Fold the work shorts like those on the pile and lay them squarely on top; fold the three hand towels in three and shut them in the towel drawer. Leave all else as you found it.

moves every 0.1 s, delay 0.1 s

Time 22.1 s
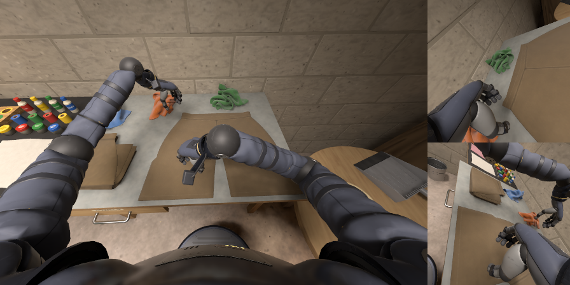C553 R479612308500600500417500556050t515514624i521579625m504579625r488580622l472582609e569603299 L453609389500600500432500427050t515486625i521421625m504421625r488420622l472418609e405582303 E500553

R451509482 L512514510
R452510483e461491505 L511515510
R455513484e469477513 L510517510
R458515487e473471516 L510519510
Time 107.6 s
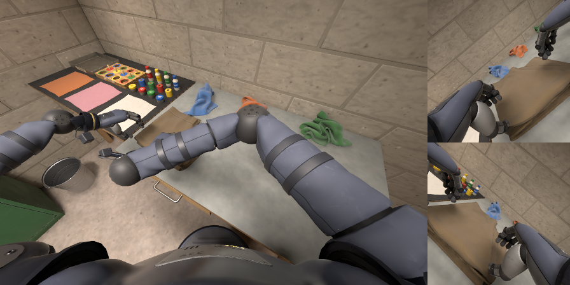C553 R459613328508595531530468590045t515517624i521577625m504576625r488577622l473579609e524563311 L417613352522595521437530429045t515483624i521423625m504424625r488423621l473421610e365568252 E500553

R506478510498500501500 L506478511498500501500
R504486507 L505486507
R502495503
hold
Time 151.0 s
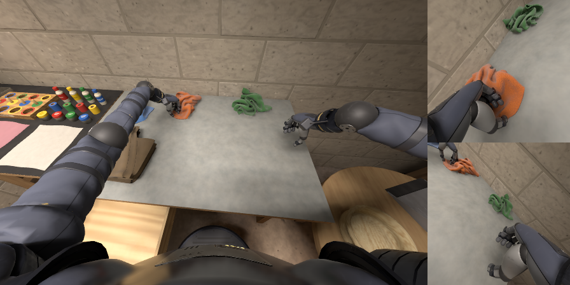C553 R576608338500600500483500598050t515514624i521579625m504579626r488580622l473582609e636551256 L445638408500600501438501422021t515473625i521438626m504435625r488435622l472434609e427579313 E500553

Lt500495500i500507499m500505500r500505500l501505500
Lt500494500i500508499m500505500r500505500l500505500
L499504499t500494499i500507499m500505500r500505500l500505500
Lt500494500i500506500m500505500r500505500l500505500
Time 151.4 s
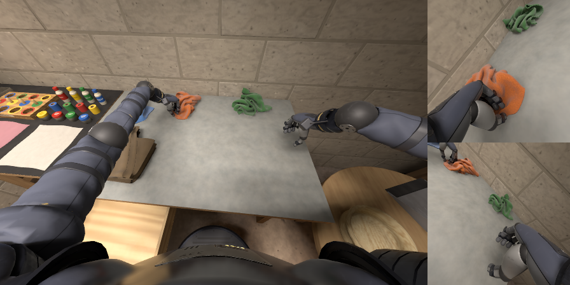C553 R576608338500600500483500598050t515514624i521579625m504579626r488580622l473582609e636551256 L446638408500600501438501422008t515467625i522446626m504442625r488442622l472440609e427579313 E500553

Lt500494500i500505499m500505500r500505500l500505500
Lt500494500i499505499m500505500r500505500l500505500
Lt500497499m500506500r500505500l500505500
Lm500506499r500505500l500505500
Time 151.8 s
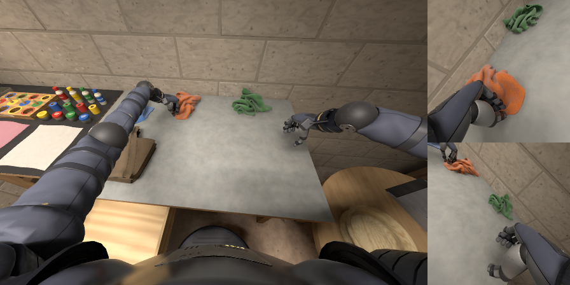C553 R576608338500600500483500598050t515514624i521579625m504579626r488580622l473582609e636551256 L445638408500600501438500422002t515465626i521449626m504447626r488449622l472447609e427579313 E500553

L499505499i500502499m500507499r500504500
Lt502481494i499508497m500504497
Lt503468488i498514494m501506496
Lt505461481i498520491m501509494
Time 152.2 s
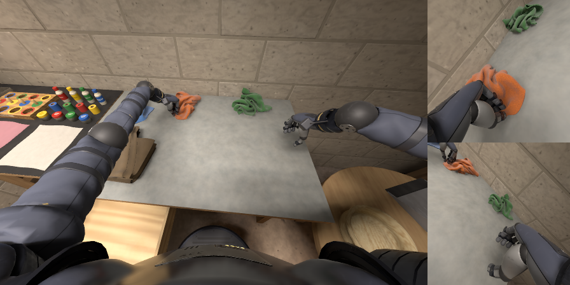C553 R576608338500600500483500598050t515514624i521579625m504579626r488580622l473582609e636551256 L446638408500600501438500422000t514463625i519449626m504448626r488453622l472451609e427579313 E500553

hold
hold
hold
L499503500
L499499499t505463482
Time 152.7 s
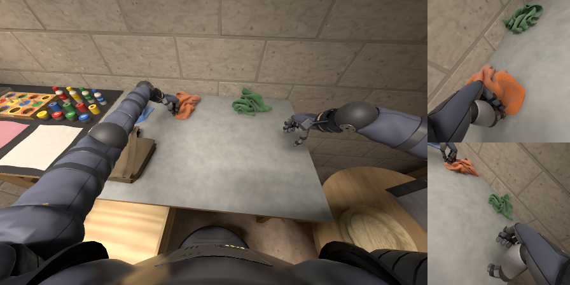C553 R576608338500600500483500598050t515514624i521579625m504579626r488580622l473582609e636551256 L445638408500600501438500422000t514462625i520450626m503448626r488453622l472451609e427579313 E500553

L500494498
L500488497
L500482495499500499500i498521490m502511495
L500481493
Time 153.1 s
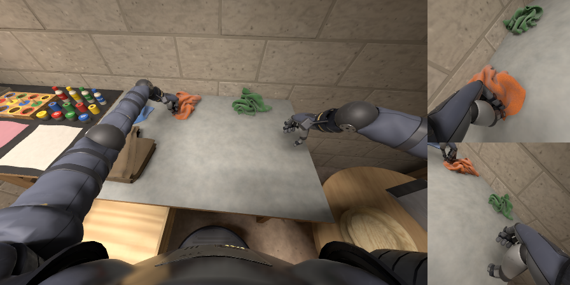C553 R576608338500600500483500598050t515514624i521579625m504579626r488580622l473582609e637551256 L445635407500600500438500422000t514462625i520449626m503448626r488453622l472451609e424580311 E500553

L500482491500499500500i498521490
L502484488500498500500t504463481
L502485486
L503486482499499499500
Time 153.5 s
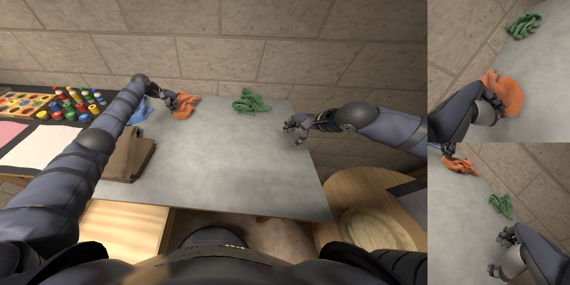C553 R576608338500600500483500598050t515514624i521579625m504579626r488580622l473582609e637551256 L446627402500600500439500421000t515461625i521449626m504448626r488453622l472451609e414583307 E500553

L503487480499498500500
L504488478500498500500
L504490477500498500500
L504492478
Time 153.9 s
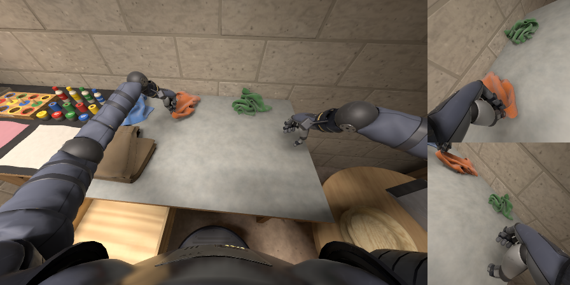C553 R576608338500600500483500598050t515514624i521579625m504579626r488580622l473582609e637551256 L447622394500600500441500419000t515461625i521449626m504448626r488453622l472451609e406586301 E500553

L504493479499498499500
L504494479499498499500
L503495479500498500500e485501488
L503495479500497500500
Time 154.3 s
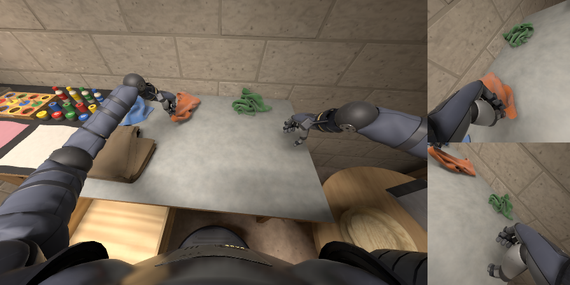C553 R576608338500600500483500598050t515514624i521579625m504579626r488580622l473582609e637551256 L449619384500600500443500418000t515461625i521449626m504448626r488453622l472451609e399588295 E500553

L504495478
L504496478499498500500
L504497478499498500500
L504497479500498500500
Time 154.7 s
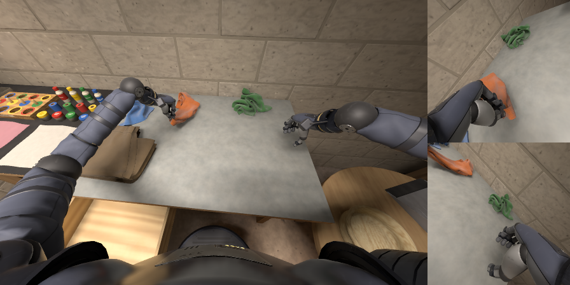C553 R576608338500600500483500598050t515514624i521579625m504579626r488580622l473582609e637551256 L451617375500600500446500416000t515461625i521449626m504448626r488453622l472451609e394589291 E500553

L503498480500498500500
L503499484500498500500
L502500488
L501500494499499500500
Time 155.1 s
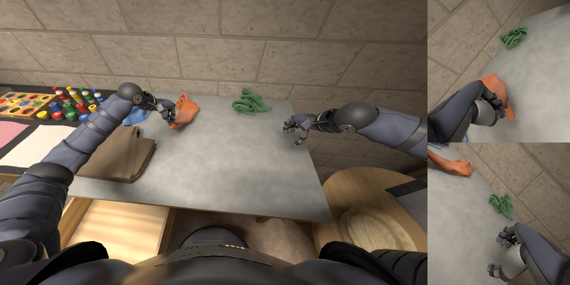C553 R576608338500600500483500598050t515514624i521579625m504579626r488580622l473582609e637551256 L452617367500600500449500414000t515461625i521449626m504448626r488453622l472451609e391590287 E500553

L500500498
hold
hold
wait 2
R500499500500500502500t500495500i500506500m500506500r500506500l500506500 L503492500501503499500
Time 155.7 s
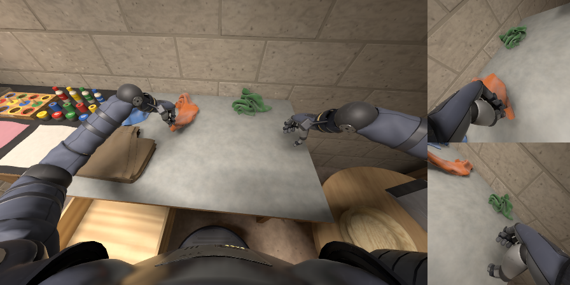C553 R576608338500600500483500598050t515514624i521579625m504579626r488580622l473582609e637551256 L452617366500600499449499414000t515461625i521449626m504448627r488453622l472451609e391590287 E500553

R500498500500501504500t500490500i500510500m500510500r500510500l500509499 L505484499502507498500
R500497500500502506500 L508476498502511498500
R499496499501502507500 L510470498502513497500
R499495499501502508500 L512465498503515497500
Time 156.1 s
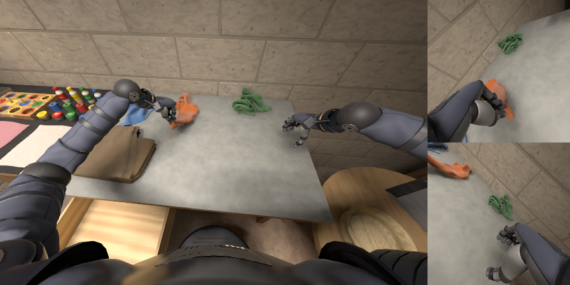C553 R575607338495600500484499599067t515506624i521588625m504588626r488589622l472590608e637551255 L454611366502600501442502419000t515461625i521449626m504448626r488453622l472451609e391589288 E500553

R498495500500503509500l500501500 L513463498503516496500
R498495500500503510500 L514463498503517496500
R497494500500503510500 L514463499503517496500
R497494499501502510500 L514462499503517496500
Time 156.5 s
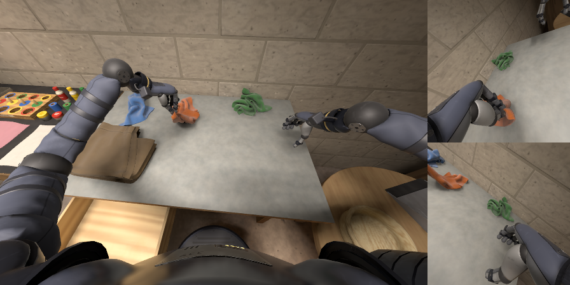C553 R574605338480598502489496599070t515504624i521589625m504589626r488590622l472592608e638552250 L461593365509599505423510437000t515461625i521449626m504448626r488453622l472451609e394583294 E500553

R497494499501502510500 L514462498503516496500
R497494499500503510500 L513463498503516496500
R496494500500503511500 L514464498503516495500
R496494500500502513500 L513464497502516494500
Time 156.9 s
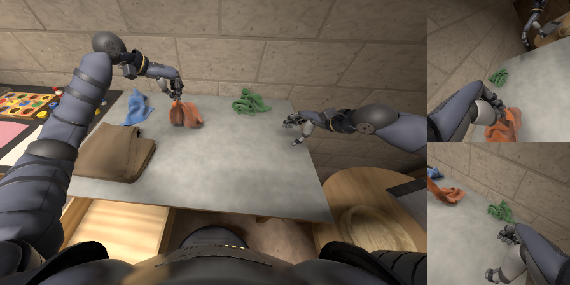C553 R572602338466594503493494600070t515504624i521589625m504589626r488590622l472591608e638552247 L467577365516598507411517458000t515460625i521449626m504448626r488453622l472451609e399577301 E500553

R496493500500502514500 L513463495501516493500
R495492500500502515500 L513463492501516493500
R494492500500502515500 L513464490501516493500
R494492500499502514500 L513464489501515493500
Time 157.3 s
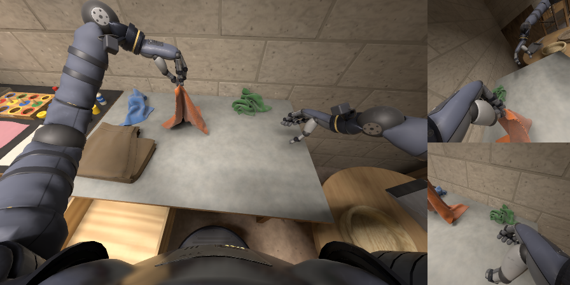C553 R569599338450586504497493600070t515504624i521589625m504589626r488590622l472591608e639553244 L472563363526597504406526478000t515460625i521449626m504448626r488453622l472451609e404572306 E500553

R493492500500502514500 L513464489500515493500
R493492500500503515500 L514465488500516494500
R493492499500503515500 L514465487501516494500
R493492500499502515500 L515465487501515493500
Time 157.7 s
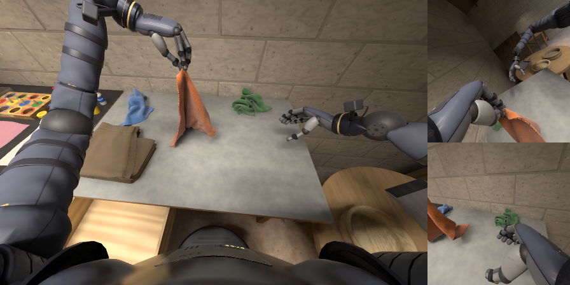C553 R566595338433574506502494600070t515504624i521589625m504589626r488590622l472591608e639553242 L479548358536593498407536500000t515460625i521449626m504448626r488453622l472451609e412565311 E500553

R493492500499502515500 L515466487500515493500
R493493500499502516500 L515467487499515494500
R492493500499502517500e500502499 L516467487499514495500e521474507
R492493501499502516500 L516469487499513496500
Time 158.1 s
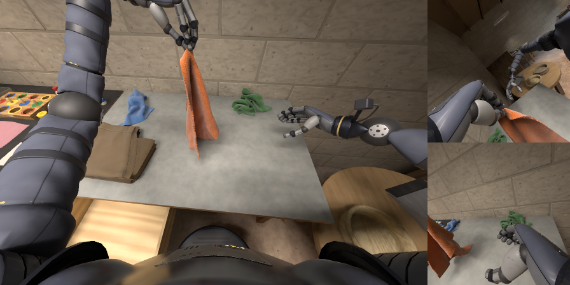C553 R562591338416554508507496600070t515504624i521589625m504589626r488590622l472591608e639553241 L486531351544589488414545523000t515460625i521449626m504448626r488453622l472451609e424554316 E500553

R493494501498501515500 L515472487499512497500e517475503
R494495500499501512500 L512478489499510497500e511479501
R495496500499501509500 L508484492499507497500e505484500
L504492495499504498500e501490500
